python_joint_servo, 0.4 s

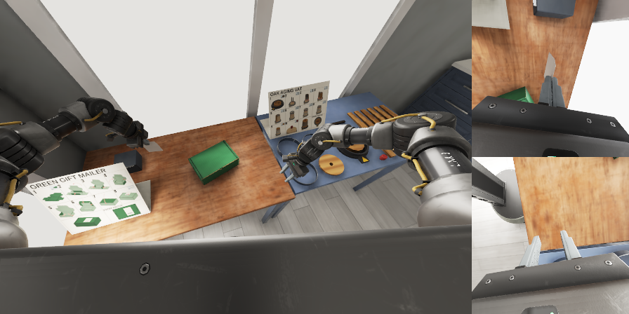R joints 72 39 -116 85 -42 6 -153, 464 -266 123, -10 32 -94, 95 31 0, 40. L joints 69 46 -83 74 -62 -21 26, 625 414 227, 31 3 -95, 95 8 31, 0. Torso joints 948. Base. Camera 118 -2 850, 54 -3 -84, -5 -100 0
right.servo_j([1.249, 0.689, -2.025, 1.487, -0.739, 0.113, -2.673])
right.gripper.move(0.040)
left.servo_j([1.197, 0.802, -1.443, 1.291, -1.077, -0.359, 0.460])
left.gripper.move(0.000)
torso.move(0.948)
base.move(0.000, 0.000, 0.000)

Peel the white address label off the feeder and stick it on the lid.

right.servo_j([1.249, 0.690, -2.025, 1.490, -0.738, 0.112, -2.672])
left.servo_j([1.225, 0.615, -1.414, 1.281, -1.110, -0.568, 0.699])
